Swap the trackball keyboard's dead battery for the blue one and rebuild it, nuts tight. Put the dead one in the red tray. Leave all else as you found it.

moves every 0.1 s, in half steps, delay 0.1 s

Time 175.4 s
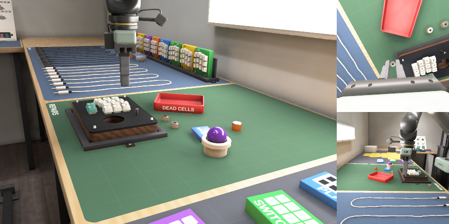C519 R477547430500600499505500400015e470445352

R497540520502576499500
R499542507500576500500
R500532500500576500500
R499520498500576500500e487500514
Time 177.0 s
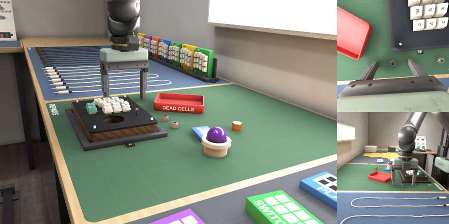C519 R477558434500600500410500455088e462447362

R500498500
R500484500
R499468498500506500500
R499458494500534500500
R500456488500564500500
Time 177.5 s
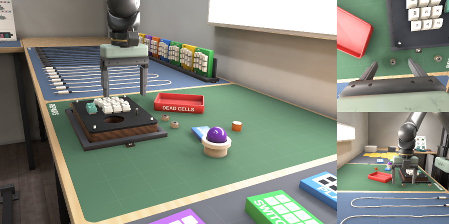C519 R477553434500600500408500461088e460443360

R498462471500578500500
R494474448500582500500
R492486424500582500500e470448459
R491496409500580500500
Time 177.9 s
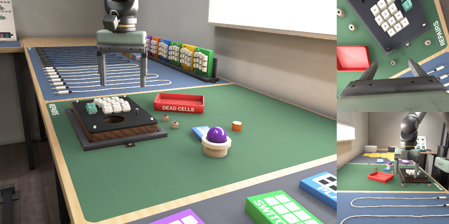C519 R476546425500600500402500520088e453432354

R491500402500580500500
R490500407500580500500
R491500427500580500500
R495504450500574500500
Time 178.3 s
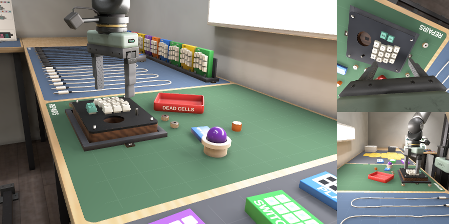C519 R474546404500600500432500574088e445422346

R498514476498546501500
R501524493
R500524500
R498516501
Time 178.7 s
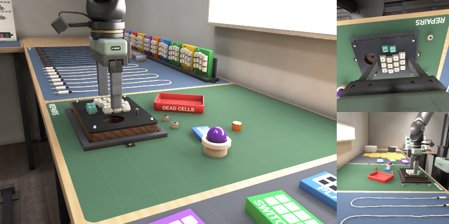C519 R474549400500600500456500590088e444423347

R500508500
hold
hold
hold
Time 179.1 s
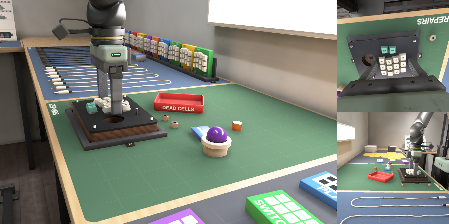C519 R473551399500600500455500589088e445424348

R500500500502500499460
R500500500502500499460
R500500500500500500460
R501500502500500500490
R500498500500500500490
R500494500500500500490
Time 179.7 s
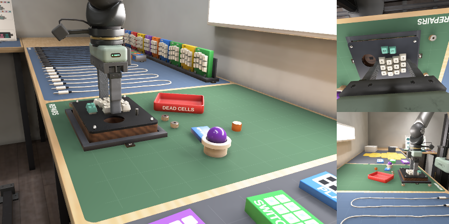C519 R473551400500600500455500589075e445423348

R500490500
R500482500
R500478500
R500476500
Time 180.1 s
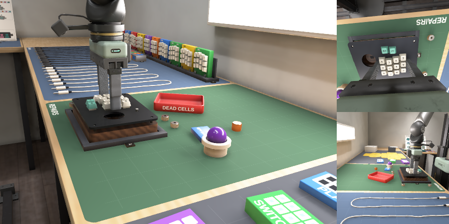C519 R473548399500600500455500589075e443422346

R500480500
R500488500
hold
hold
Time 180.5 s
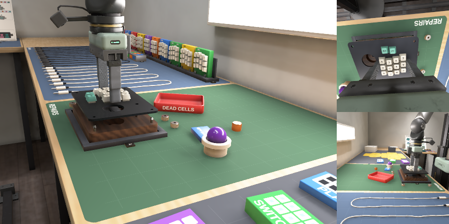C519 R473545400500600500455500589075e442421345

R508490486500528500500e500494488
R521482468500558500500
R537486438500566500500
R547494416500566500500
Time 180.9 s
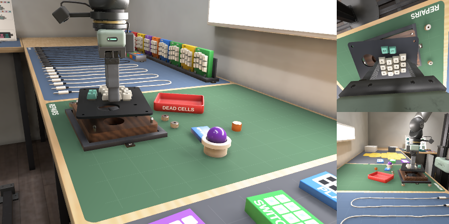C519 R478543392500600500489500599075e441419341

R557498404500568500500
R560498402500568500500
R560498402498566501500
R558500403498566501500
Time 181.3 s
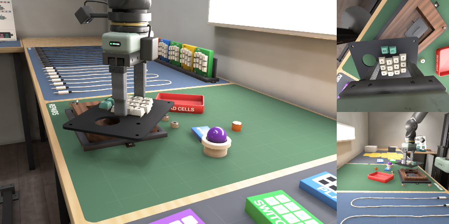C519 R491542371500600500541500591075e443416334

R553502411500566500500
R549508420499566498500
R532526443497566499500e527512499
R517542470500560500500e532520512
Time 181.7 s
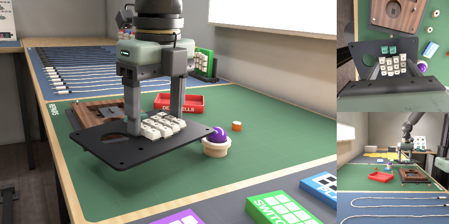C519 R501546353500600500581500559075e447418332

R508544489500536500500
R502540499
R500530500
R499520498500500500500
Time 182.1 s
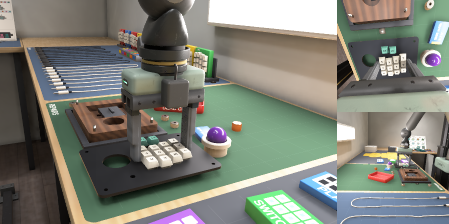C519 R502555352500600500589500545075e453422336

R498512501
R498508501
hold
hold
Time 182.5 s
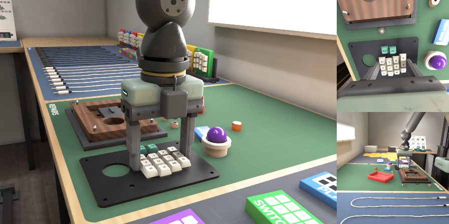C519 R502557352500600500590500545075e454423336

R500500500500500500512
hold
R500498500
R500484500
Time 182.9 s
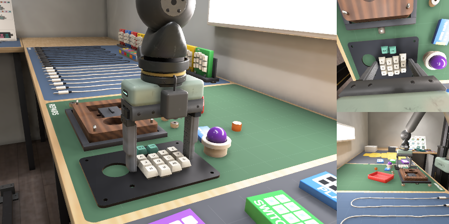C519 R502557352500600500590500545087e454423336

R498468501
R497456506
R493452516
R478460538
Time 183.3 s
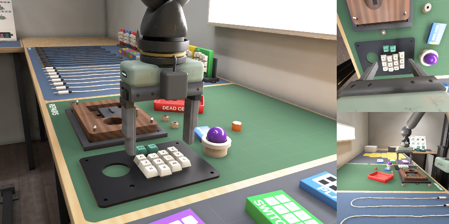C519 R501548354500600500589500545087e448419334

R462474560
R453486579
R449490590
R445492595e473502526
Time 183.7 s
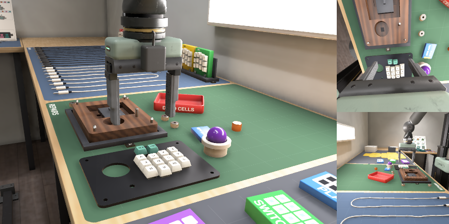C519 R492543370500600500590500545087e440417339

R444492593
R446492592
R448492591
R458494572
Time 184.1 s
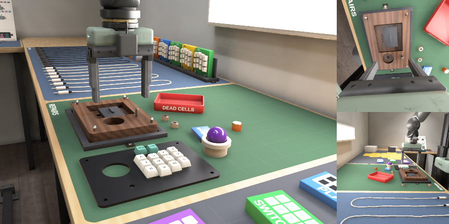C519 R479542391500600499590500545087e434419346

R470494549
R485498527
R496500509
hold
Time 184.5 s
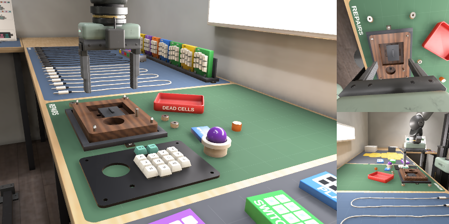C519 R475541398500600499589500545087e432420349

hold
hold
R502516499502500499463
R502534499
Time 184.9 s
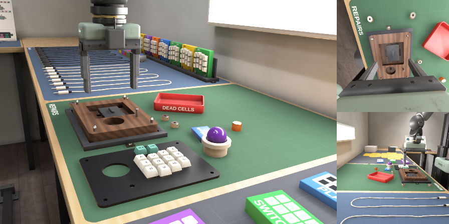C519 R475542398500600500590500545078e432420349

R501544502
R499546503
R501540502
R500532500
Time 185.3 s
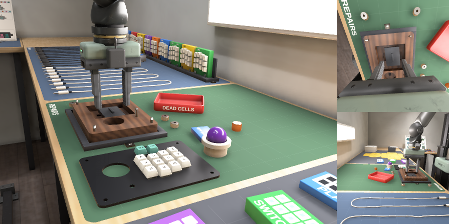C519 R475552398500600500589500545050e435424355

R500524500
R500518500
R500514500
R499510498
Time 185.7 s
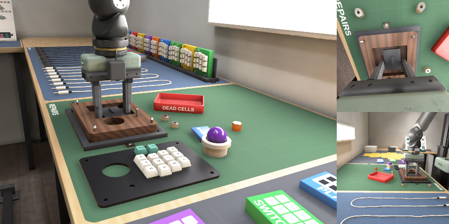C519 R475556398500600500590500545050e437426357

hold
R499510498
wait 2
R499510498500500500460
R499510498500500500460
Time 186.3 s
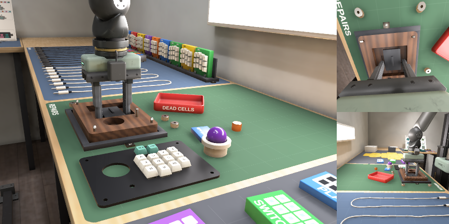C519 R475556398500600500590500545046e437426357

R500510500500500500460
R500510500500500500490
R500508500503500501490
R500508500505500502490
R500508500509500504500e525498484
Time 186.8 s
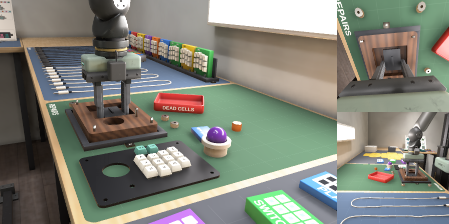C519 R475556398499600501589500545043e438426356

R499508498510500506500
R499510498507500505500
R499510498
hold
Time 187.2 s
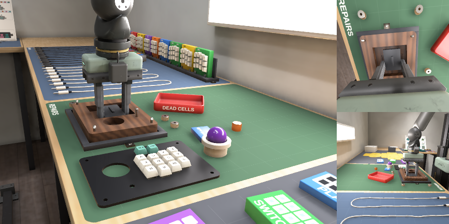C519 R475555398496600507589500545043e441425353

hold
R499504498494500497500
R499498498484500493500
R500486500487500493500
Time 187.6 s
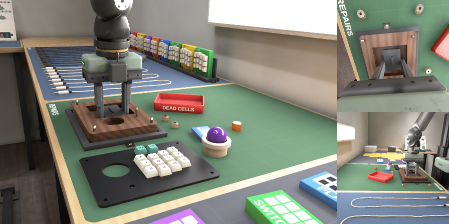C519 R475555398499600502589500545043e438426355

R500476500
R500470500
R503470501
R514472501
